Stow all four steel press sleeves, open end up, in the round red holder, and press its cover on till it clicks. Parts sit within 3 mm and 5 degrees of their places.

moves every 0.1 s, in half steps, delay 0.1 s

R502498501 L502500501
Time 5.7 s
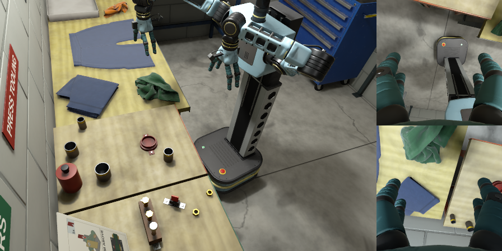C547 R458679540500600500552500415112t519434631i519566631m481566631r481434631e490636609 L543670478500600500448500585112t519566631i519434631m481434631r481566631e612630447

B503502502
B512509508
B523518516
R500502491 B534526524
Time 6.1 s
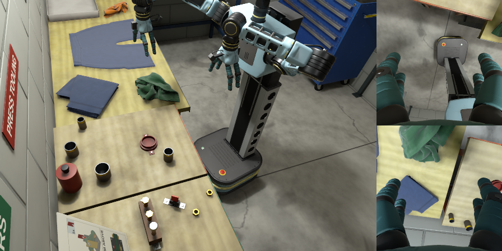C547 R456679534500600499554499416112t519434631i519566631m481566631r481434631e487636601 L543670473500600500446500584112t519566631i519434631m481434631r481566631e612630442

L500504485 B542533530
B547538534
B549540536
B548538535
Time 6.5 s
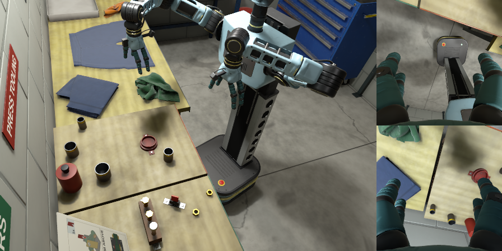C547 R452680496500600500561500421112t519434631i519566631m481566631r481434631e477636568 L544671443500600501438500579112t519566631i519434631m481434631r481566631e616630422

B545535532
B538530527
B529523521
B517514513
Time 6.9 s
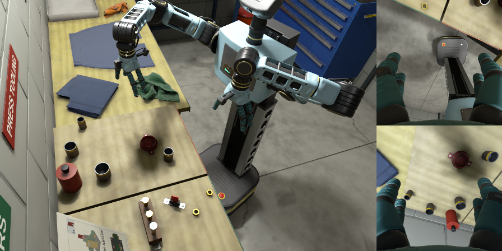C547 R451679467500600501567500426112t519434631i519566631m481566631r481434631e471636544 L547671421500600501433499574112t519566631i519434631m481434631r481566631e620630407

B508505506
B508502503
B518504505
B531508509
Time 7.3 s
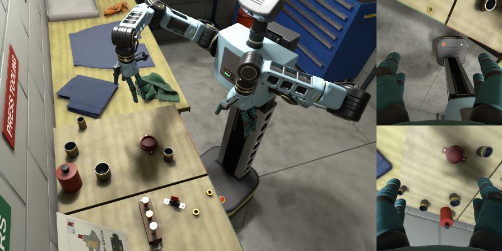C547 R451678461500600499569500427112t519434631i519566631m481566631r481434631e467636532 L548669418500600499431500572112t519566631i519434631m481434631r481566631e620630400

B541511513
B548514516
B551515517
L505498504 B549514516
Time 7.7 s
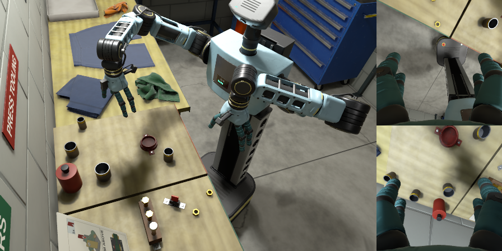C547 R442680435500600501572500431112t519434631i519566631m481566631r481434631e457637510 L540671396500600501428500569112t519566631i519434631m481434631r481566631e615630385

B544512514
B537510511
B527507508
B515504505
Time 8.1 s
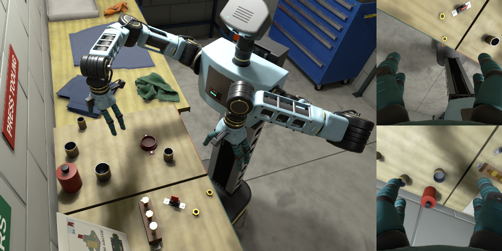C547 R436679416500600500574500433112t519434631i519566631m481566631r481434631e448636492 L536671381500600501426500567112t519566631i519434631m481434631r481566631e611630372

hold
hold
hold
hold
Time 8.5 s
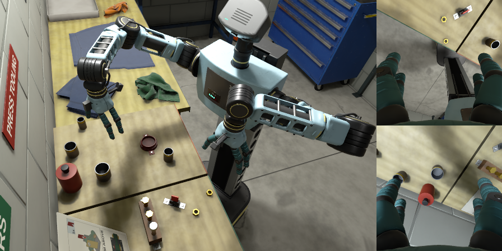C547 R437679416500600500574500433112t519434631i519566631m481566631r481434631e448636491 L537670381500600500425500566112t519566631i519434631m481434631r481566631e611630371

hold
hold
hold
hold
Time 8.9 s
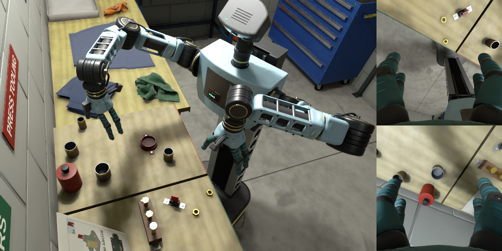C547 R436679415500600500574500433112t519434631i519566631m481566631r481434631e448636490 L536671380500600501425500566112t519566631i519434631m481434631r481566631e611630371

hold
hold
hold
hold
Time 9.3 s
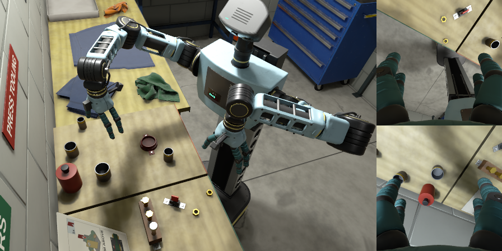C547 R436679415500600500574500433112t519434631i519566631m481566631r481434631e448636490 L536670380500600500425500566112t519566631i519434631m481434631r481566631e611630371

R498516499t500512500i500488500m500488500r500512500
R496534498
R490570493t500511500i500489500m500489500r500511500
R483600488t500510499i500490499m500490499r500510499
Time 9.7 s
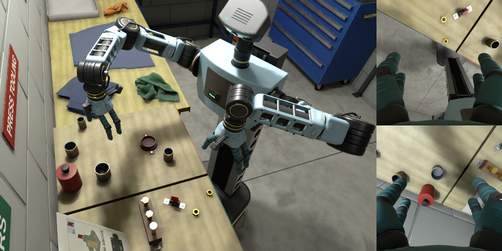C547 R436682415500600500574500433095t519445631i519556632m481556632r481444632e447637490 L536670380500600500425500566112t519566631i519434631m481434631r481566631e611630371

R480626485t500511500i500490500m500490500r500510500
R479636484t500511500i500489500m500489500r500511500
R479640484t500505500i500490500m500490500r500510500
R479640484t500504500i500496500m500496500r500504500
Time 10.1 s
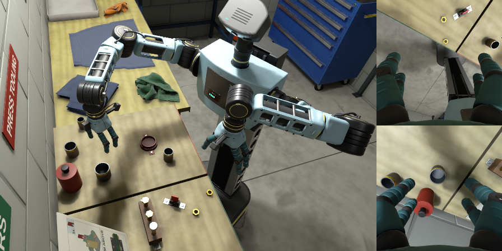C547 R432705412500600501574500433069t519458631i519543631m481543631r481457631e444646487 L536670380500600500425500566112t519566631i519434631m481434631r481566631e611630371

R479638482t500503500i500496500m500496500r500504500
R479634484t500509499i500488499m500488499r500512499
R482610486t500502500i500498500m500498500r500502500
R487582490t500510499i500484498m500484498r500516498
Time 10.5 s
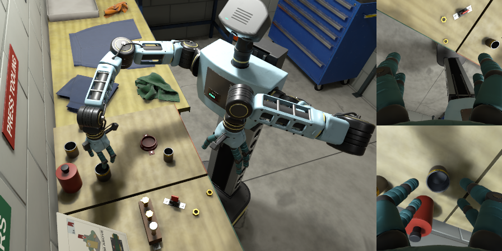C547 R429724409501600501575500433056t519464631i519536631m481536631r481464631e444654483 L536670380500600500425500566112t519566631i519434631m481434631r481566631e611630371

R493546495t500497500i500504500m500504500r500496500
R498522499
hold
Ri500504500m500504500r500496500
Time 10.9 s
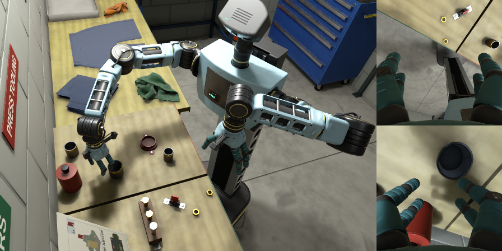C547 R427732408500600500574500433059t519462631i519537631m481537631r481463631e444659481 L536670380500600500425500566112t519566631i519434631m481434631r481566631e611630371

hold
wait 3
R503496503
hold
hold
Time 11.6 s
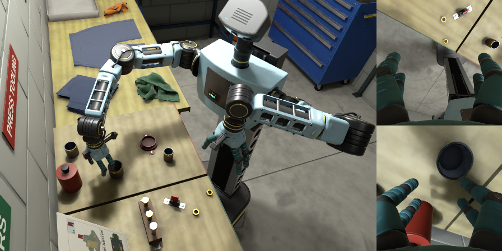C547 R427732408500600500574500433061t519461631i519538631m481538631r481462631e444659481 L536670380500600500425500566112t519566631i519434631m481434631r481566631e611630371

R503498503
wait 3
R511498505500494500500
R525498509500486500500e499490506
R546496516500472500500
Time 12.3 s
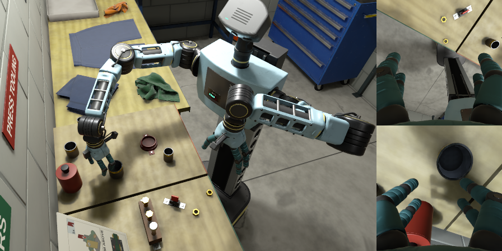C547 R428732408500600500575500434061t519461631i519538631m481538631r481462631e444658482 L536670380500600500425500566112t519566631i519434631m481434631r481566631e611630371

R561494520500462500500
R560494522500462500500
R549496517500470500500
R530498511500482500500
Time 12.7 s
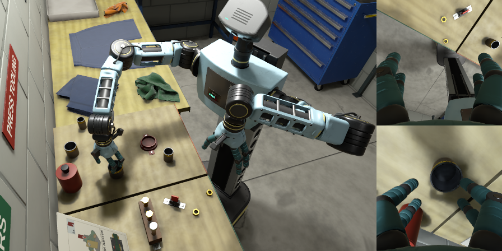C547 R436731411500600500585500448061t519461631i519538631m481538631r481462631e443656485 L536670380500600500425500566112t519566631i519434631m481434631r481566631e611630371

R516500507
R507500503501496498500
hold
R501498503
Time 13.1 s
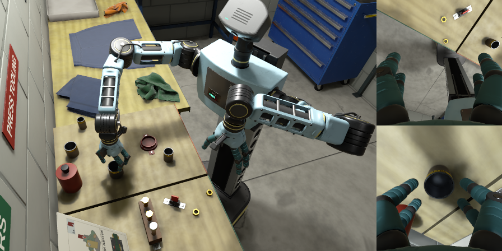C547 R439731412500600500589500455061t519461631i519538631m481539631r481462631e443656486 L536670380500600500425500566112t519566631i519434631m481434631r481566631e611630371

hold
R501508503t500503500i500495500m500495500r500505500
R502524501t500511499i500483498m500483498r500517498
R502540501t500505500i500493500m500493500r500507500
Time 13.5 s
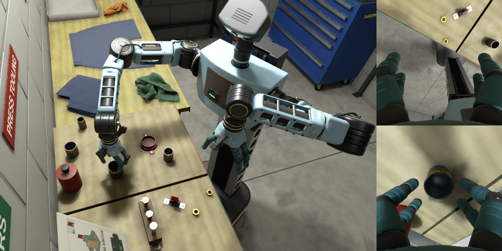C547 R439733412500600500589500455052t519465631i519533631m481533631r481467631e443656486 L536670380500600500425500566112t519566631i519434631m481434631r481566631e611630371

R502544501t500499500i500502500m500502500r500498500
R502538501t500496501
R501528503
Rt500505500i500495500m500495500r500500501
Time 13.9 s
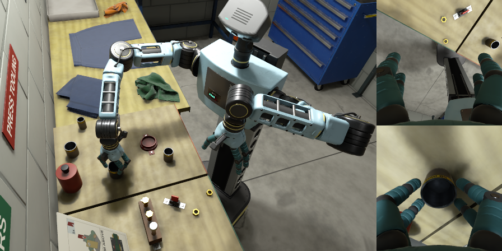C547 R440739412500600501589500455054t519465631i519534631m481534631r481466631e443659484 L536670380500600500425500566112t519566631i519434631m481434631r481566631e611630371

Rt500505500i500495500m500495500r500501500
Rt500505500i500495500m500495500r500501500
R501498503t500505500i500495500m500495500r500499500
Rt500501500i500495500m500499500r500499500
Ri500499500r500501500
Rt500510498i500487497m500486497r500515498
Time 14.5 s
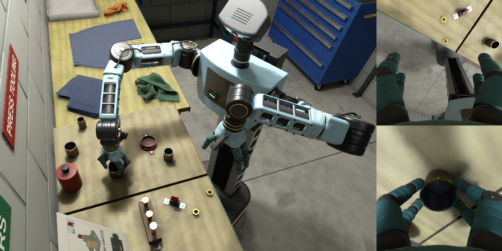C547 R440740412500600500589500455043t519470631i519528631m481530631r481466631e443660484 L536670380500600500425500566112t519566631i519434631m481434631r481566631e611630371

Rt500519494i500474491m500472491r500529492
R501496503t500525491i500465485m500464485r500536486
R503482503r500533487
R509464510500498500500
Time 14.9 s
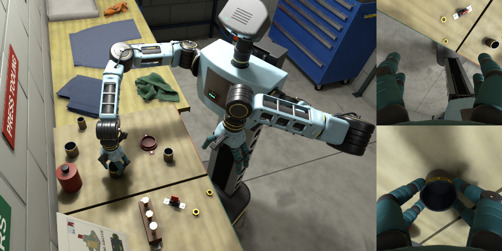C547 R439740412500600500589500455037t519473630i519527631m481528631r481471631e443660485 L536670380500600500425500566112t519566631i519434631m481434631r481566631e611630371

R528448534499494502500t499522493i500466485
R550444564499488502500
R571450593500482500500
R583462609500478500500e490476592
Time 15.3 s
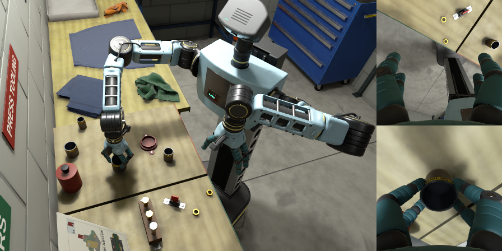C547 R444733418499600500591500458037t519473630i519526631m481528631r481471631e442656490 L536670380500600500425500566112t519566631i519434631m481434631r481566631e611630371

R589474616501478498500e495482596
R591480617501478498500e499488596
R591486617501478498500
R586490612503478499500
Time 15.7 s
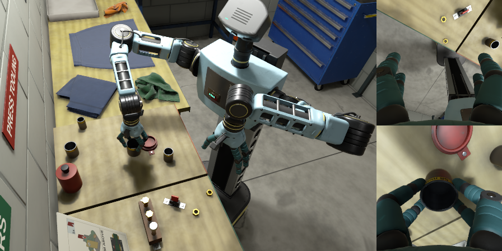C547 R459729438499600499596500471037t519473630i519526631m481528631r481471631e440653510 L536670380500600500425500566112t519566631i519434631m481434631r481566631e611630371

R570500590503482499500
R550510564503488499500
R529510537
R514506517501496498500
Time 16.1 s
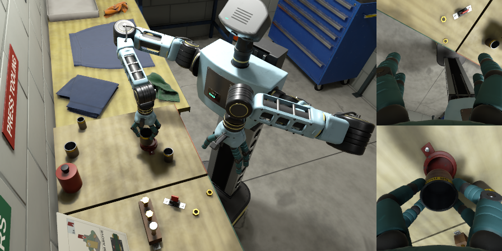C547 R468730450499600500598500479037t519473630i519526631m481528631r481471631e441655519 L536670380500600500425500566112t519566631i519434631m481434631r481566631e611630371

hold
hold
hold
R504508511
R503520517
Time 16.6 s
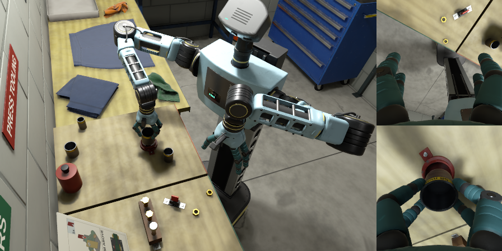C547 R469730451500600500598500480037t519473630i519526631m481528631r481471631e441656519 L536670380500600500425500566112t519566631i519434631m481434631r481566631e611630371

R503528517
R501528512
R502524505
R501518503
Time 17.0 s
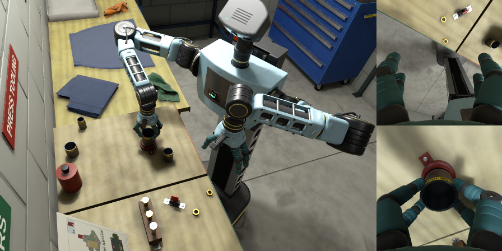C547 R469735453500600500598500479037t519473630i519526631m481528631r481471631e441658520 L536670380500600500425500566112t519566631i519434631m481434631r481566631e611630371

R504510502
hold
Rm501465484
hold
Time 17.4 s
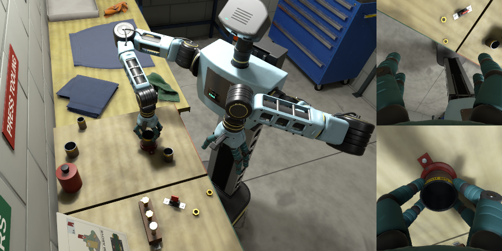C547 R469737453500600500598500480037t519473630i519526631m481528631r481471631e441658520 L536670380500600500425500566112t519566631i519434631m481434631r481566631e611630371

hold
R502498501t500511497i500482494m500481494r500517495
R502494501t500501500i500501500m500501500r500501500
R502480501t500498500i500502500m500502500r500498500
R496464500t500496500i500504500m500504500r500496500
R466452494t500496500i500503500m500503500r500496500e506482516
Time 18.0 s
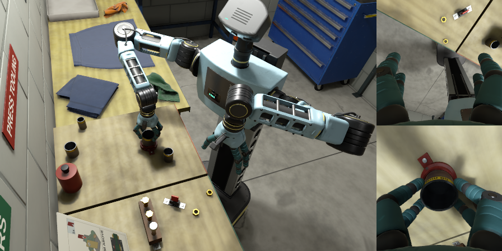C547 R469735453500600500598500479044t519470630i519530631m481531631r481468631e441658521 L536670380500600500425500566112t519566631i519434631m481434631r481566631e611630371

R430448484
R396464478i500503500m500502500r500499500
R377480472t499499500
R366494471
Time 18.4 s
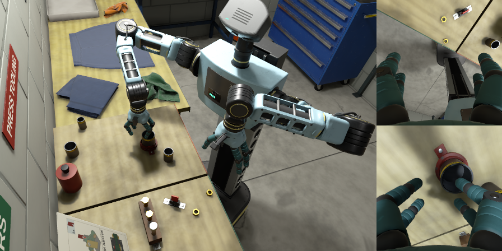C547 R455728449501600500598499480049t519468630i519533631m481533631r481466631e442656523 L536670380500600500425500566112t519566631i519434631m481434631r481566631e611630371

R362502470t499499500m500501500
R362506470
R362508470e492496455
R362508470
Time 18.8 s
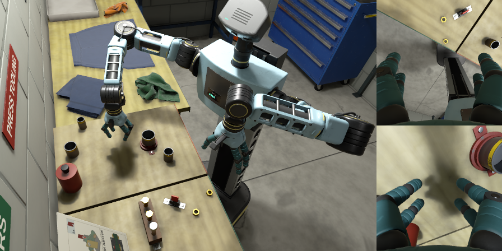C547 R433729444502600500598499480051t518467630i519533631m481533631r481466631e441656518 L536670380500600500425500566112t519566631i519434631m481434631r481566631e611630371

R362508470
R361508469
R362508470
R364508471
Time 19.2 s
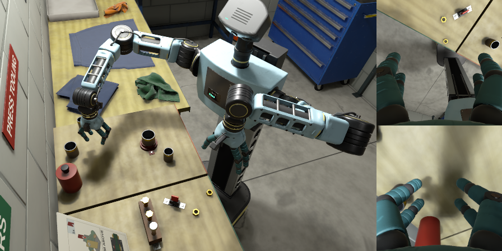C547 R413730440502600500598498480051t518467630i519533631m481534631r481466631e440656511 L536670380500600500425500566112t519566631i519434631m481434631r481566631e611630371

R371506471
R394506477
R422504483
R456504491
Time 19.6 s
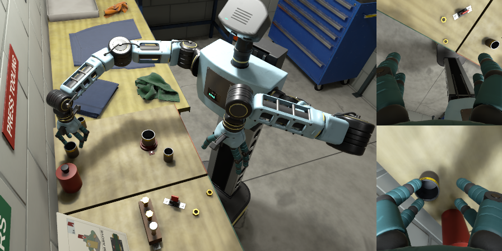C547 R392731435502600500598498479051t518467630i519533631m481534631r481466631e440662493 L536670380500600500425500566112t519566631i519434631m481434631r481566631e611630371

R480502496
hold
R500498500501500503500
hold
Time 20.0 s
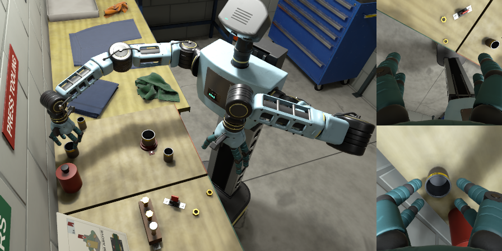C547 R389732434501600500598499480051t518467630i519533631m481534631r481466631e441663489 L536670380500600500425500566112t519566631i519434631m481434631r481566631e611630371

hold
hold
R502514501t500502500i500496500m500496500r500504500
R501528503t500508499i500486498m500486498r500513498
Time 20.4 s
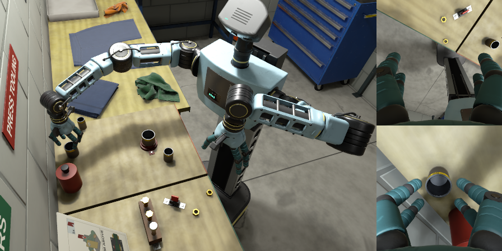C547 R389732434500600500598500479051t518467630i519533631m481533631r481466631e441663489 L536670380500600500425500566112t519566631i519434631m481434631r481566631e611630371

R501536503t500503500i500494499m500494499r500506499
R504536502t500511499i500484497m500484497r500516497
R504526502t500498501i500506501m500505501r500495501
R504518502t500503501i500498501m500498501r500502501
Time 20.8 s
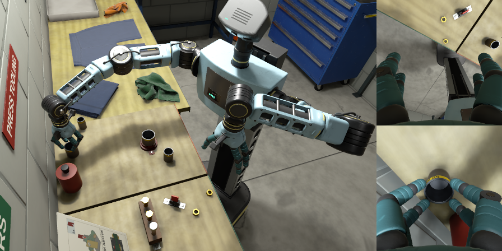C547 R389737434500600500598500479032t518474630i519522630m481522630r481477629e441666488 L536670380500600500425500566112t519566631i519434631m481434631r481566631e611630371

Rt500502500i500497500m500497500r500504500
R501508503t500506499i500490498m500491498r500510498
Rt500506499i500489498m500490498r500511498
Rt500506498i500488497m500489497r500511497
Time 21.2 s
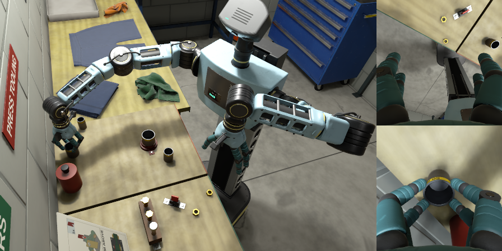C547 R389738434500600500598500480033t518474630i519523631m481523630r481476630e441666488 L536670380500600500425500566112t519566631i519434631m481434631r481566631e611630371

Rt500507499i500487497m500488497r500513497
Rt500508498i500486496m500487496r500514496
Rt500509498i500485496m500486496r500515496
Rt500510497i500483495m500485495r500517495
R504492502i500482494m500483494r500518494
R507478503t500511497i500481494m500482494r500519494
R527456508t500512497i500480493m500481494r500520493
R559432515t500513496i500479492m500480493r500521492
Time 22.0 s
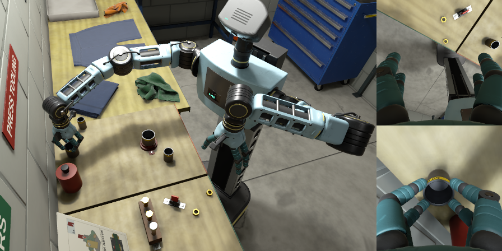C547 R389737434500600500598500480032t519475630i519523631m481522630r481476630e441665490 L536670380500600500425500566112t519566631i519434631m481434631r481566631e611630371

R593424522t500514496i500477491m500479492r500523492
R617422528i500476491m500478492r500524491e496442597
R631430530t499515495i500475490m500477491r500525490e503454593
R638440530t499516495i500474489m500476490r500526490e507464584
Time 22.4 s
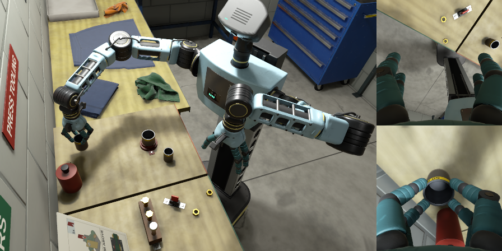C547 R405725438499600500598501479031t519475630i519523630m481522630r481477630e440656506 L536670380500600500425500566112t519566631i519434631m481434631r481566631e611630371

R641450532i500473488m500475489r500527489e510474577
R643458533t499517494i500472487m500474488r500528488
R645464534
R647470534
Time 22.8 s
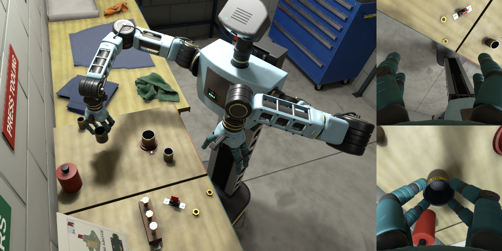C547 R424719442499600500598501479031t519475630i519522630m481522630r481477630e441653515 L536670380500600500425500566112t519566631i519434631m481434631r481566631e611630371

R647478534
R647486534
R645494534
R643500533
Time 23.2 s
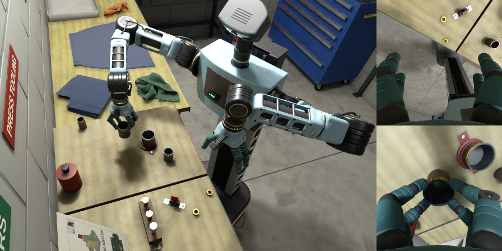C547 R450716448499600500598501479031t519475630i519522630m481522630r481477630e443653524 L536670380500600500425500566112t519566631i519434631m481434631r481566631e611630371

R625508529e501492498
R597514523
R563514515
hold
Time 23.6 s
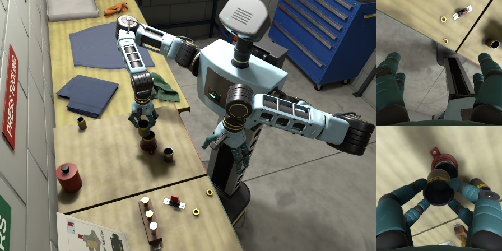C547 R467718452499600500598501479031t519475630i519522630m481522630r481477630e443652523 L536670380500600500425500566112t519566631i519434631m481434631r481566631e611630371

R515502505
hold
hold
hold
R502504501
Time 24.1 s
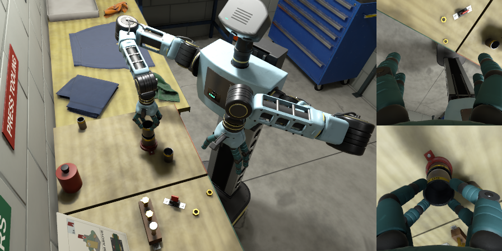C547 R469719452500600500598500479031t519475630i519522630m481522630r481477630e443652523 L536670380500600500425500566112t519566631i519434631m481434631r481566631e611630371

R502510501
R502516501
R502520501
R502528501
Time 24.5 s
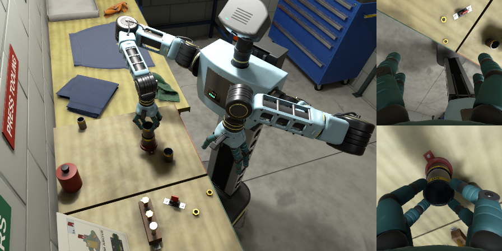C547 R469721452500600500598500480031t519475630i519522630m481522630r481477630e442653523 L536670380500600500425500566112t519566631i519434631m481434631r481566631e611630371

R502538501
R502546501
R502548501
R502538501
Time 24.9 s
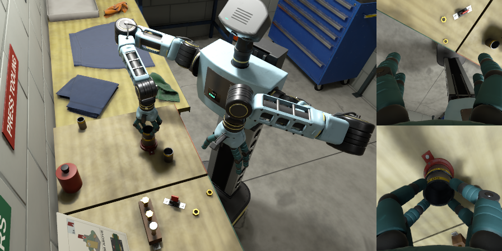C547 R469728452500600500598500479031t519475630i519522630m481522630r481477630e442654522 L536670380500600500425500566112t519566631i519434631m481434631r481566631e611630371

R504526502
R504512502
R504504502
hold
